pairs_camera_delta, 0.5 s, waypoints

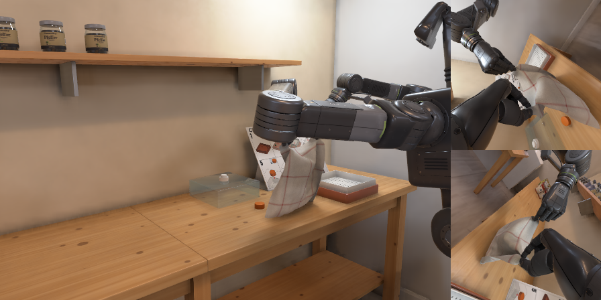R 340 -51 1287, -18 88 44, -80 13 -59, 0, tips 15 40 123, 17 54 124, 6 45 63, -10 43 56, -22 42 51. L 207 -26 1188, -29 78 56, -80 13 -59, 0, tips 15 -38 124, 17 -52 126, 7 -44 67, -10 -41 60, -21 -40 54. Base. Camera 1156, -2 -98 -18

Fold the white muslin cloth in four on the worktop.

R: position x=-47 y=-50 z=+53 rotation rx=+9.7 ry=-1.7 rz=+7.5 thumb thumb_x=+0 thumb_y=+7 thumb_z=-2 index index_x=+1 index_y=-6 index_z=-2 middle middle_x=+0 middle_y=-1 middle_z=+1 ring ring_x=+0 ring_y=+0 ring_z=+0 little little_x=+0 little_y=+0 little_z=+0 | L: position x=-48 y=-50 z=+52 rotation rx=+15.7 ry=-2.5 rz=+11.5 thumb thumb_x=+1 thumb_y=-6 thumb_z=-2 index index_x=+0 index_y=+6 index_z=-2 middle middle_x=+0 middle_y=+0 middle_z=+0 ring ring_x=+0 ring_y=+0 ring_z=+0 little little_x=+0 little_y=+0 little_z=+0 | base forward=+0 left=+0 turn_left=+0.0
